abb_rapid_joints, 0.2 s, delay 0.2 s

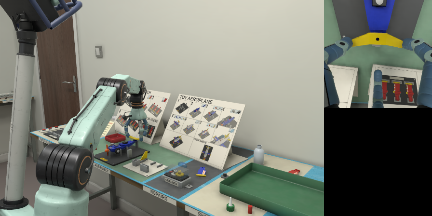R joints -33 49 43 -6 78 -29, 552 354 70, 0 0 -100, 47 89 1, 87, tips 0 -56 146, 46 28 147, -39 22 146. Torso joints 149. Base. Camera -395 -713 518, 71 67 -21, 68 -73 -2
MoveAbsJ [-32.6,49.2,42.9,-6.3,77.9,-28.9], vmax, fine, tool0;
g_MoveTo 86.8;
Set_thumb [0.0,-56.1,146.4];
Set_index [45.7,27.7,146.5];
Set_middle [-38.7,22.3,146.5];
Set_torso [148.8];
Set_base [0.0,0.0,0.0];

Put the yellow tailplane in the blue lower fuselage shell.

MoveAbsJ [-32.6,49.1,43.6,-6.2,77.2,-28.9], vmax, fine, tool0;
g_MoveTo 73.4;
Set_thumb [0.0,-52.0,146.4];
Set_index [42.9,22.8,146.6];
Set_middle [-42.0,24.0,146.5];
Set_base [0.1,-0.2,0.0];
